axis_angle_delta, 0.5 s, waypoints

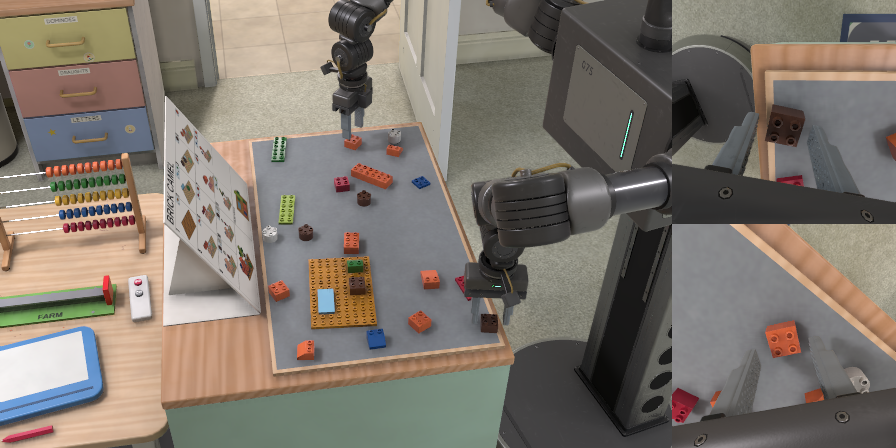R 406 -554 862, 0 0 -100, -78 -62 0, 48. L 373 103 840, 0 0 -100, 91 -42 0, 48. Base. Camera 1001 1051 2035, -24 -72 -65, -94 34 -2

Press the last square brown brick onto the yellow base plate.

right position: 0.0 0.0 0.0
left position: 0.0 0.0 -1.0; rotation: -0.22 -0.86 0.46 0.2; gripper: 0.8
